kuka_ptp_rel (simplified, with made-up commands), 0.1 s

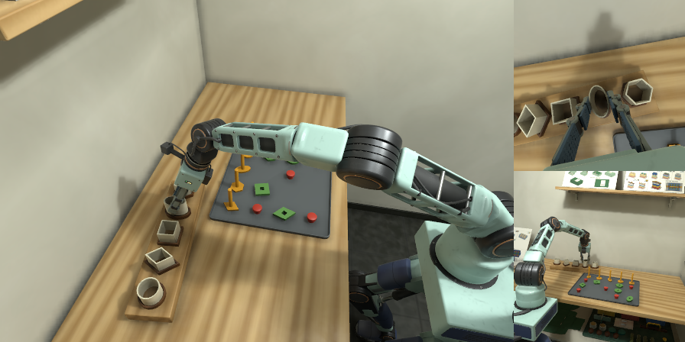R joints -13 56 -38 63 -130 -48 -38, 785 -43 913, 44 5 -90, 12 -99 0, 37. Torso joints 302. Base. Camera 454 461 1606, 13 -69 -71, -98 -20 1

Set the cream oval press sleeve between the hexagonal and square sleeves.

PTP_REL {A1 0.10, A2 0.36, A3 0.18, A4 0.02, A5 0.19, A6 0.32, A7 -0.18}
GRIP(28.1)
